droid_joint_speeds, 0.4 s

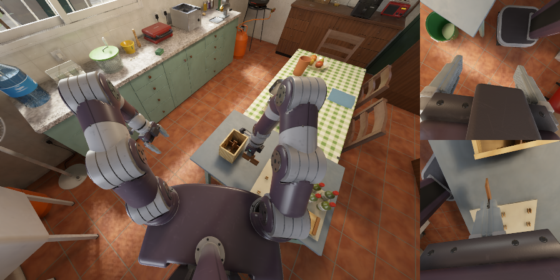R joints -2 41 8 120 -2 11 125, 391 -180 228, -1 -1 -100, 85 -52 0, 3. L joints 33 22 30 99 24 48 -150, 360 300 307, -5 -40 -92, -99 14 0, 94. Torso joints 869. Base. Camera 11 8 950, 52 6 -85, 11 -99 0

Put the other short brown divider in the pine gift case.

[-0.35, 0.31, -0.23, -0.67, 0.01, 0.60, 0.34, 1.00, 0.00, -0.01, 0.00, 0.01, 0.00, 0.00, 0.00, 0.00, 0.000, 0.000, 0.000, 0.000]
